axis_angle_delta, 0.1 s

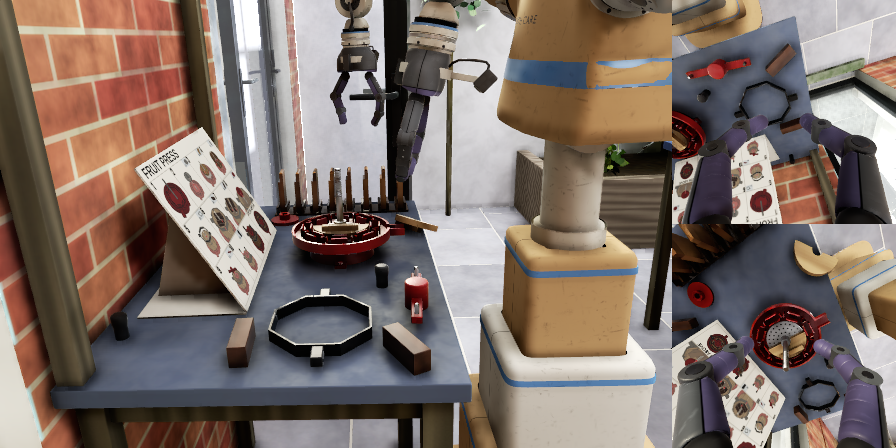R 377 -239 276, 0 0 -100, -85 53 0, 63, tips 0 -40 146, 0 40 147. L 309 246 276, 21 6 -98, 23 97 11, 33, tips 0 25 146, 0 -25 147. Base. Camera 358 948 441, 6 -94 -32, -100 -5 -5

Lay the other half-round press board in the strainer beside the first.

right position: 0.0 0.1 0.0; rotation: -0.58 0.70 -0.41 0.1; gripper: 6.4; index: 0.0 0.1 0.0
left position: 0.0 0.1 0.0; gripper: 3.3; thumb: 0.0 0.0 0.0; index: 0.0 0.0 0.0
base: 0.1 0.0 -0.6
